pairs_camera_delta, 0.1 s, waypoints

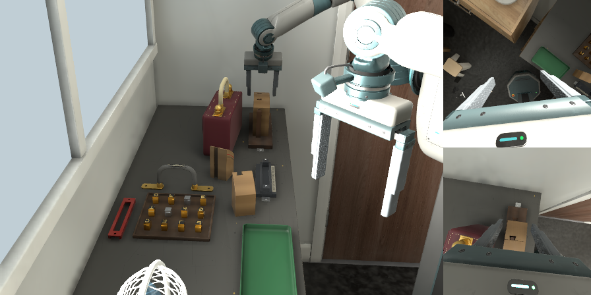R 146 -204 1796, 3 67 75, 100 3 -6, 80. L 210 65 793, 0 88 48, -63 -37 68, 128. Base. Camera 812, 0 -88 -48

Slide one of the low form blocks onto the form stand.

R: position x=-3 y=-32 z=-36 rotation rx=-0.2 ry=-0.2 rz=+0.3 | L: position x=+0 y=+1 z=-1 rotation rx=+0.0 ry=-0.1 rz=+0.1 | base forward=+0 left=+0 turn_left=+0.0
